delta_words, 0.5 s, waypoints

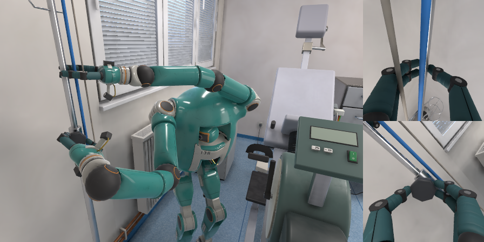R -305 279 541, -61 -2 79, 57 69 45, 45, tips 0 -33 145, 12 29 146, -12 30 146. L -326 87 586, -85 -11 -52, 52 1 -85, 12, tips 0 15 145, 12 -13 146, -12 -14 146. Camera 1433, 1 36 93, 100 -1 0

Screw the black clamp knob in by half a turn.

R right 0 ccw 1 tipleft 1 open 14t500491500i500510500m500510500 L right 1 up 2 tipaway 0 open 13t500509500i500490500m500491500
